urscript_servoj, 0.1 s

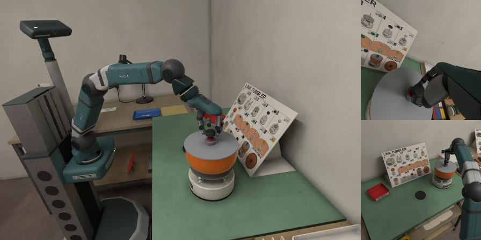R joints 29 26 60 57 0, 637 -298 237, 0 0 -100, 88 -48 0, 17, tips 14 25 125, 15 70 126, 7 45 69. Torso joints 413. Camera 519 -873 575, 3 90 -44, 99 -7 -8
servoj([0.4996, 0.4588, 1.0435, 0.9915, 0.0002])
rq_move(210)
set_thumb([0.014, 0.025, 0.125])
set_index([0.015, 0.070, 0.126])
set_middle([0.007, 0.045, 0.069])
set_torso([0.413])

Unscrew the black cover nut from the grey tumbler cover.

rq_move(250)
set_thumb([0.010, 0.039, 0.122])
set_index([0.020, 0.057, 0.123])
